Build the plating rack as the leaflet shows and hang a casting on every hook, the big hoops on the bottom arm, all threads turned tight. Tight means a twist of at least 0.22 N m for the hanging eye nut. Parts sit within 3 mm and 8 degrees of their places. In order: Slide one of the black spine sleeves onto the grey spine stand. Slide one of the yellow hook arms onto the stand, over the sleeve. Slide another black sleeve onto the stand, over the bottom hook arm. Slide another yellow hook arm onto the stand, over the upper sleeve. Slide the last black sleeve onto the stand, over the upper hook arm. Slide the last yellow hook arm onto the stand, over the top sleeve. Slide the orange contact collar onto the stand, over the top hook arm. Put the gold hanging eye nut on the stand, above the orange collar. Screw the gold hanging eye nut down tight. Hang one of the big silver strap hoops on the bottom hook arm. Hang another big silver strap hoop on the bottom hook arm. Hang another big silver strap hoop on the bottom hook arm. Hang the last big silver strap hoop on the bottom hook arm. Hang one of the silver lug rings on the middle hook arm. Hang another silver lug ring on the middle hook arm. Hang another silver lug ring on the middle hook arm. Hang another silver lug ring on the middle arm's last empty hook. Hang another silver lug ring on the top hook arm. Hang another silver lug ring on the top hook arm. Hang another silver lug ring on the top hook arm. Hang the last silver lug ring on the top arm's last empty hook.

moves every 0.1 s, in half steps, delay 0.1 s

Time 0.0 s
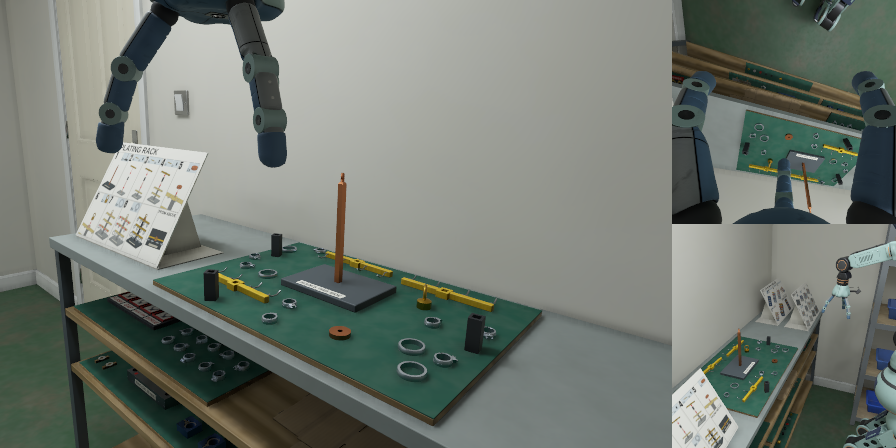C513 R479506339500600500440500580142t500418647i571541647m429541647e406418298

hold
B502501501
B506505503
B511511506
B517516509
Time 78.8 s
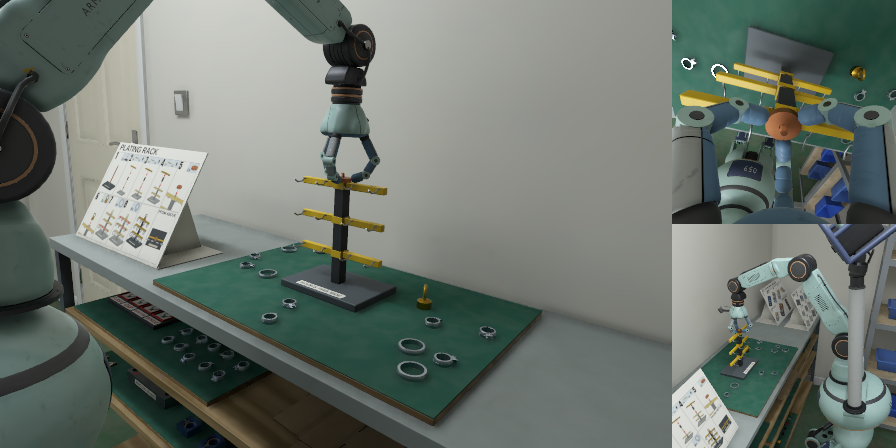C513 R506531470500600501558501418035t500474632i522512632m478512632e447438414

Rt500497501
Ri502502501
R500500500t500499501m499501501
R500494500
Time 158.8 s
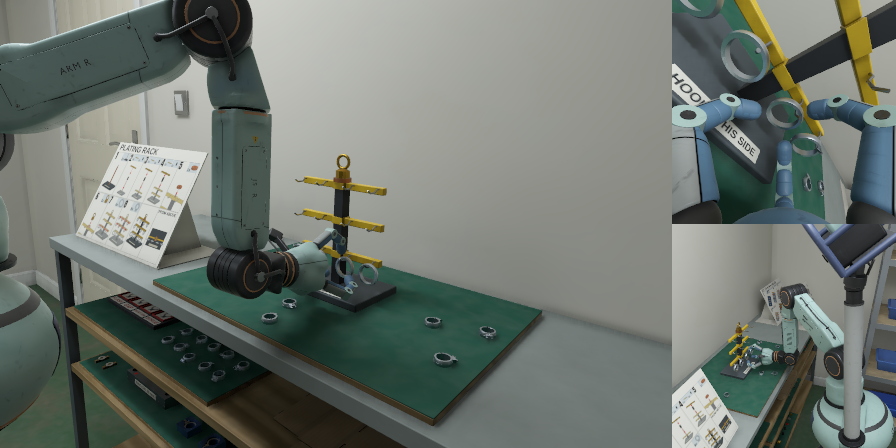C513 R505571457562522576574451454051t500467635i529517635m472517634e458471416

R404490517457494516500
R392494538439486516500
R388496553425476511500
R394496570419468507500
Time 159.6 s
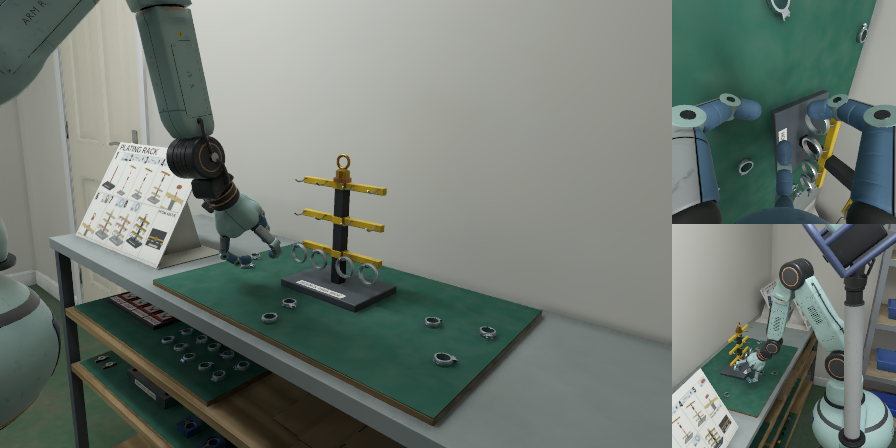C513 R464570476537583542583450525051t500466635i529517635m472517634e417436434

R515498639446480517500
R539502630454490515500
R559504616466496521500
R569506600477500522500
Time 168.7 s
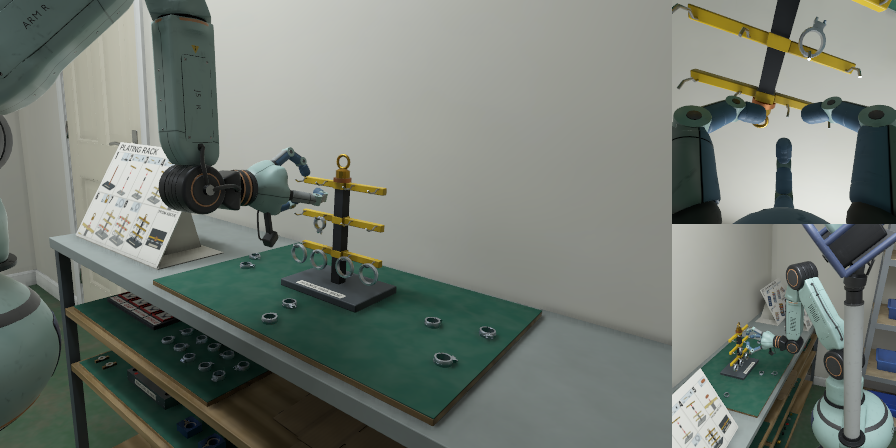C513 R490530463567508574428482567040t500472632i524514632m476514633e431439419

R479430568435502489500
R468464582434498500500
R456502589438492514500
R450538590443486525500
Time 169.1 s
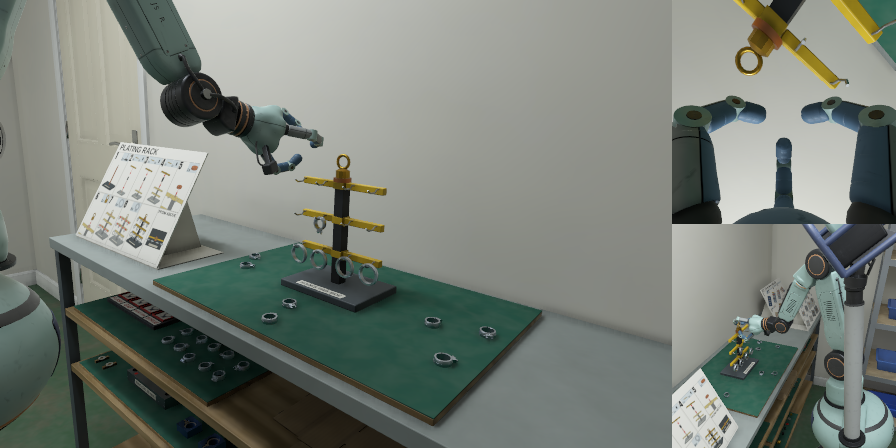C513 R486515477569534564428521566040t500472632i524514632m476514633e398422416

R446562587446482530500
R444578584449480533500
R444588577452480534500
R448594569453482531500
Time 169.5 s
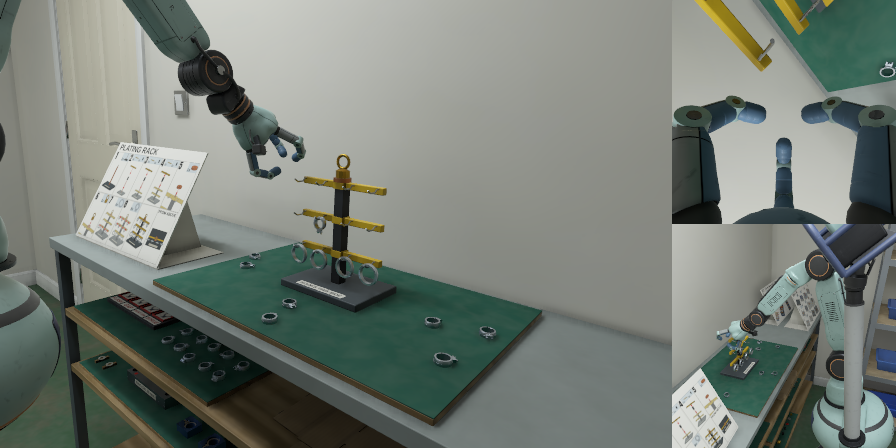C513 R474528496551570550416528546040t500472632i524514632m476514633e397423421

R447598565452482529500
R448604562453482531500
R454606553458484533500
R460608546463484533500
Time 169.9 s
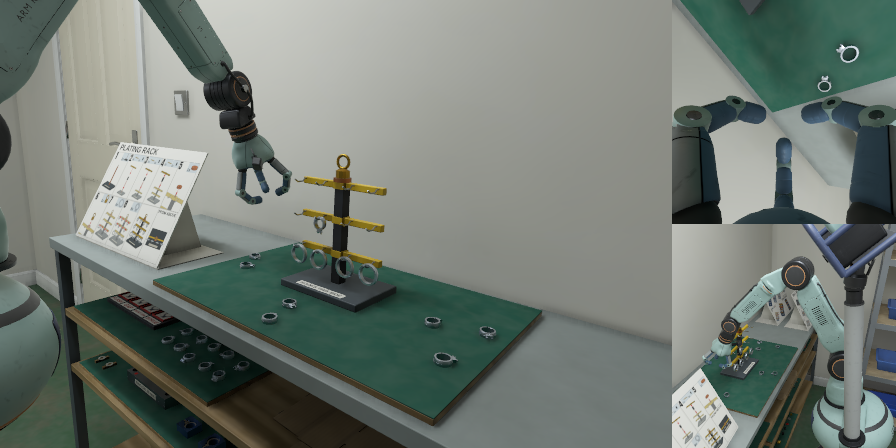C513 R463550510527593526405520525040t500472632i524514632m476514633e407434440

R468598535472488529500
R475588523478492524500
R486566509487494515500
R496542500493498508500
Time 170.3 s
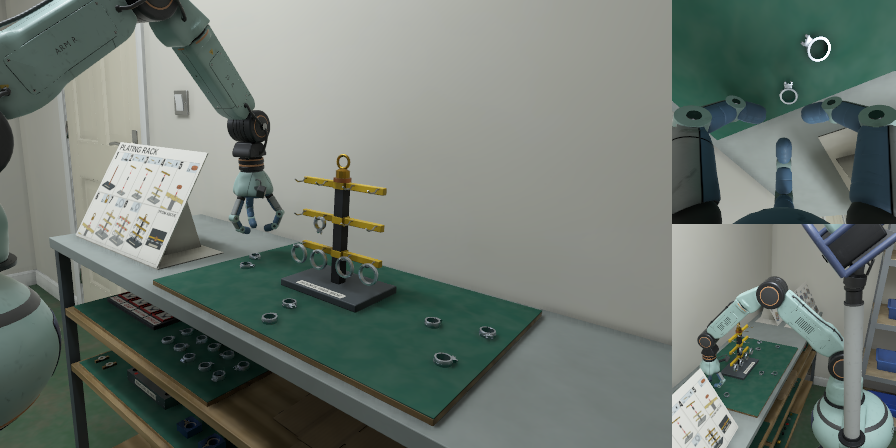C513 R454572517504600504401503513040t500472632i524514632m476514633e416453459

R498522496
R501508497
R502502499500500500500
R500500500
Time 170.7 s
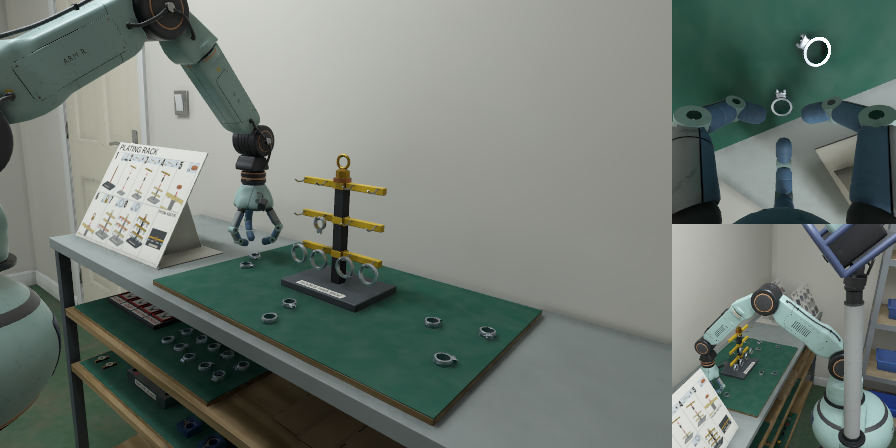C513 R454578517500600500401500512040t500472632i524514632m476514633e418458462

hold
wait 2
R500498500
hold
hold
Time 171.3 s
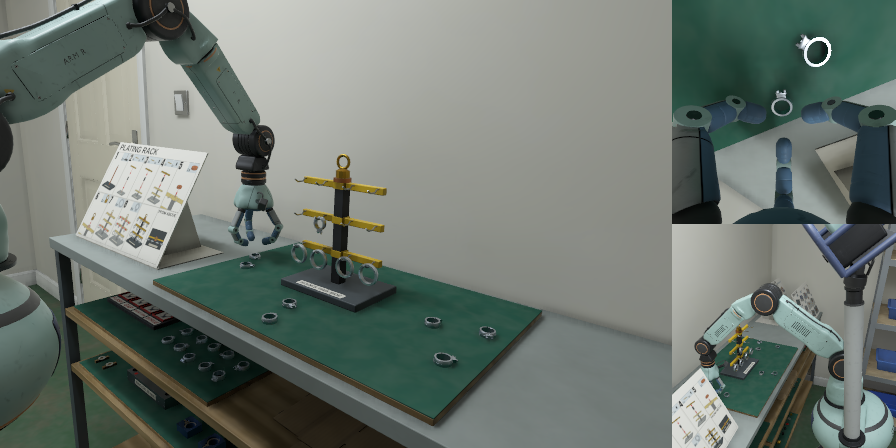C513 R454578517500600500401500512040t500472632i524514632m476514633e418458462

hold
R501516502500496500500
R504532503500492500500
R504540503500492500500
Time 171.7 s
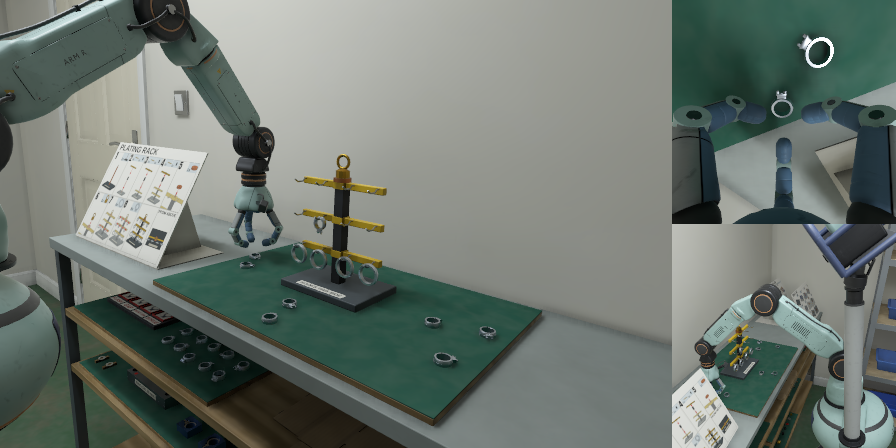C513 R454580517500600500401500510040t500472632i524514632m476514633e418459462

R503538501500494500500
R500528500
R500518500
R500508500
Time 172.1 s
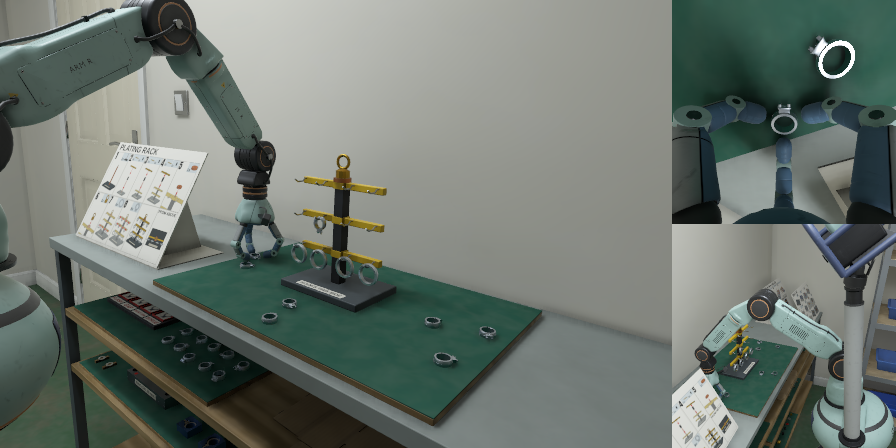C513 R454587517500600500400500507040t500472632i524514632m476514633e420464465

hold
hold
Rt500512500i490495500m510494500
hold
Rt500502499i498499499m502499499
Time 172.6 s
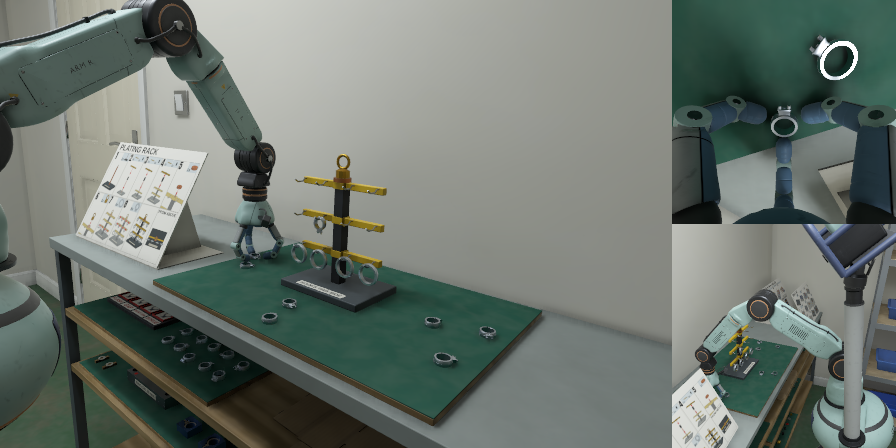C513 R454588517500600500400500507036t500474633i523513632m478513633e420464465

Rt500504496i493496494m507496494
Rt500509493i486492489m513492489
Rt500513492i483490487m517490487
R500494500m516491489
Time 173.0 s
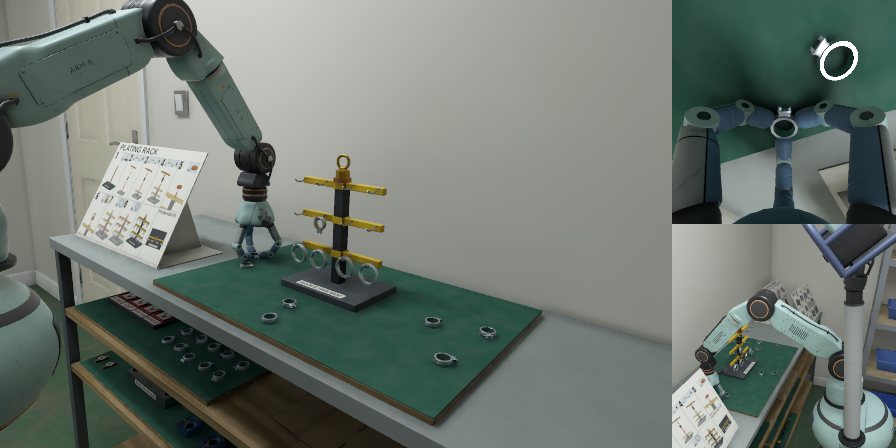C513 R454588517500600500400500507023t500480631i517510630m483509630e420465465

R500480500
R503458496t500513492i483490488
R507430492504502498500m516491488
R514408482506504495500i483489487
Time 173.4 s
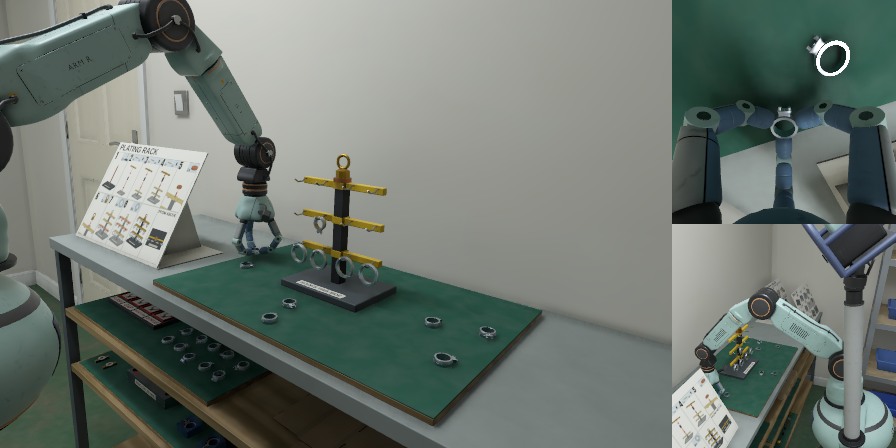C513 R455583517500600500400500507023t500481631i518510631m484509630e419461463

R523390469509508491500
R531384457514510487500
R532386452517514481500
R535390444526518470500
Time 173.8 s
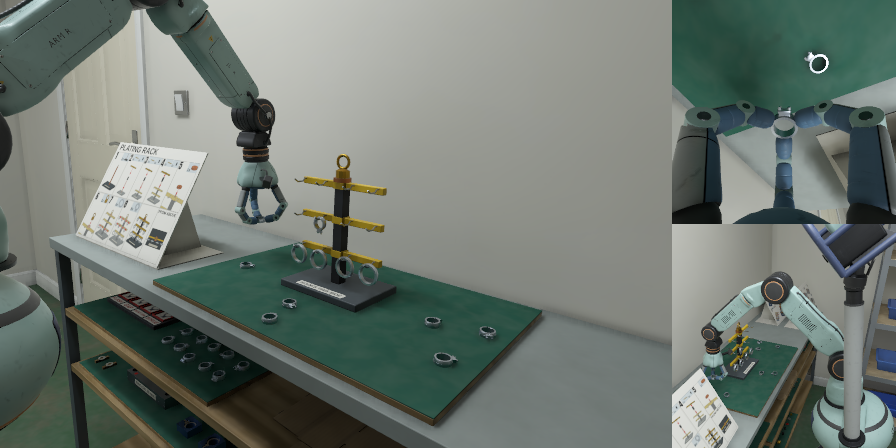C513 R461557510509599510401508514023t500481631i518510631m484509630e412440446

R537396438533522462500
R538402431544526462500
R540414426554524464500
R547428416559526466500
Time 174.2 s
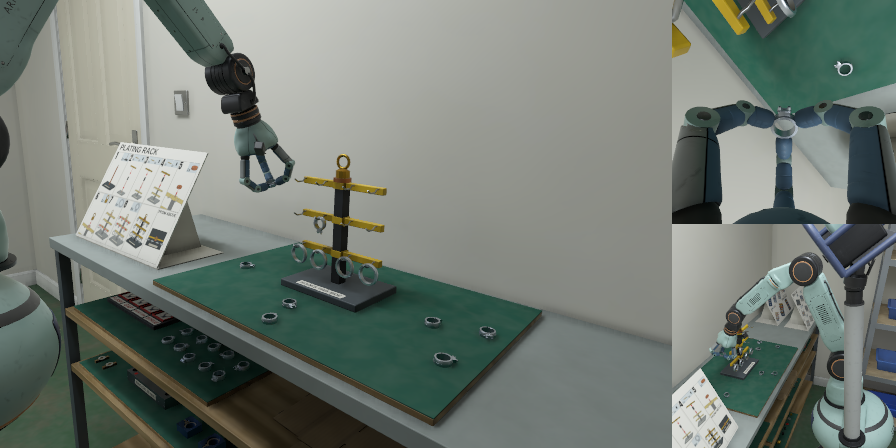C513 R470534496539586534410526536023t500481631i518510631m484509630e398424423

R552444409561528469500
R561464400561528474500
R565490394566528485500
R561522400572522497500
